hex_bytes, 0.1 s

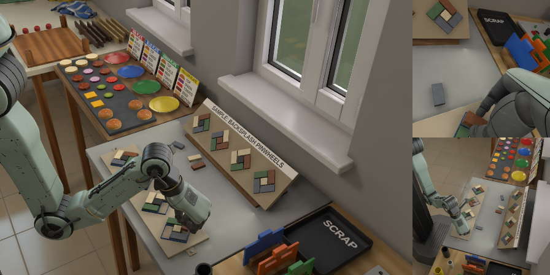R -42 884 790, -22 95 20, 93 27 -24, 6, tips 20 38 149, 21 74 151, 8 53 82, -13 50 73. Base. Camera 930, 1 60 80, 100 -1 0

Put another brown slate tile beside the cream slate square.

7F880E81E800800800FFF800800800800800800800800800800800800800800800
